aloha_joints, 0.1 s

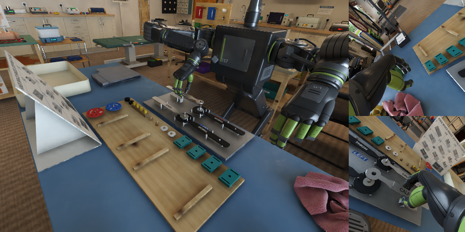R joints 96 34 -99 143 -128 96 -70, 349 -82 79, 4 0 -100, 100 0 4, 22, tips 14 27 124, 24 64 125, 6 65 125, -10 43 56, -22 42 51. L joints 86 78 -68 108 76 -76 30, 479 392 181, 0 1 -100, -100 -1 0, 24, tips 15 -27 125, 24 -67 125, 6 -67 125, -10 -40 66, -21 -39 60. Torso joints 325. Base. Camera 890 456 440, -57 -62 -55, -76 65 4
[1.503, 1.366, -1.180, 1.882, 1.331, -1.325, 0.521, 0.25, 0.015, -0.027, 0.125, 0.024, -0.067, 0.125, 0.006, -0.067, 0.125, -0.010, -0.040, 0.066, -0.021, -0.039, 0.060, 1.677, 0.585, -1.732, 2.502, -2.242, 1.680, -1.223, 0.23, 0.014, 0.027, 0.124, 0.024, 0.064, 0.125, 0.006, 0.065, 0.125, -0.010, 0.043, 0.056, -0.022, 0.042, 0.051, 0.325, 0.000, 0.000, 0.000]

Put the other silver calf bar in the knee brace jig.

[1.504, 1.365, -1.180, 1.882, 1.331, -1.325, 0.521, 0.25, 0.015, -0.027, 0.124, 0.024, -0.067, 0.125, 0.006, -0.067, 0.125, -0.010, -0.040, 0.066, -0.021, -0.039, 0.059, 1.676, 0.579, -1.730, 2.503, -2.233, 1.684, -1.219, 0.08, 0.016, 0.037, 0.122, 0.023, 0.059, 0.125, 0.006, 0.061, 0.123, -0.010, 0.043, 0.056, -0.021, 0.042, 0.051, 0.325, 0.000, 0.000, 0.000]
